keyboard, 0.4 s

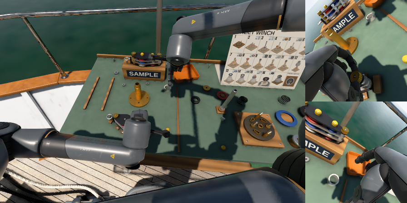R 93 446 482, 0 100 0, 26 0 97, 71, tips 17 -13 122, 29 105 124, 6 44 75, -13 40 67. L -41 551 263, -3 100 0, 8 1 -100, 7, tips 17 -31 106, 26 -65 108, 6 -44 71, -13 -40 63. Base. Head -10 54. Camera 610, 0 81 59, 100 0 0

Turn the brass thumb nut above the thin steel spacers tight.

L> d2 k1 e43 x7 thumb 0 -1 -1 index 0 1 0 middle 0 0 -3 ring 0 0 -4
